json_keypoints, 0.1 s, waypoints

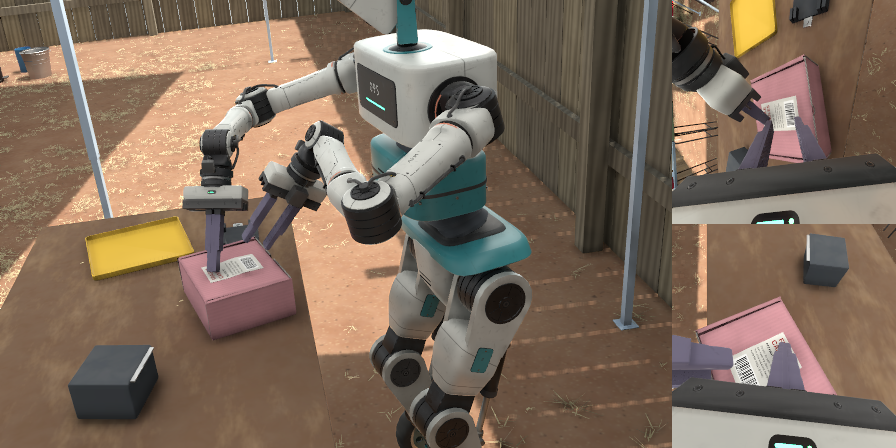R 538 12 902, 27 46 -84, 86 -50 0, 0. L 438 23 945, 57 -23 -79, -82 -7 -57, 40. Base. Camera 706 1440 1633, -27 -86 -42, -94 34 -9
{"right": {"points": [505.3, -44.0, 1003.2, 528.9, 16.6, 901.8, 546.2, 6.6, 901.8]}, "left": {"points": [370.1, 51.3, 1040.0, 414.0, 21.1, 928.4, 462.8, 25.1, 962.5]}, "base": [0.0, 0.0, 0.000]}

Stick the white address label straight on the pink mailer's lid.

{"right": {"points": [498.3, -43.7, 1012.6, 522.3, 16.0, 910.8, 539.5, 6.0, 910.9]}, "left": {"points": [389.7, 159.4, 1049.9, 414.1, 109.0, 938.2, 475.5, 112.7, 971.9]}}
